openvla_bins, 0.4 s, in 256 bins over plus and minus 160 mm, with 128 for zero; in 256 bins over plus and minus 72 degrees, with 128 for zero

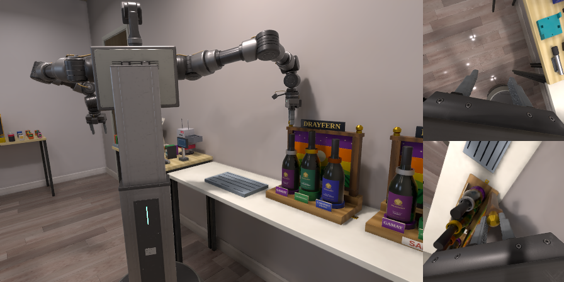R 410 -98 1323, 4 98 19, 9 -20 98, 26. L -719 -59 1655, -1 86 51, 99 -6 12, 66. Base. Camera 542, -4 -98 -19

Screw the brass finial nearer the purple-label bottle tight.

128 129 128 128 134 129 36 128 128 128 128 128 128 153 128 128 128
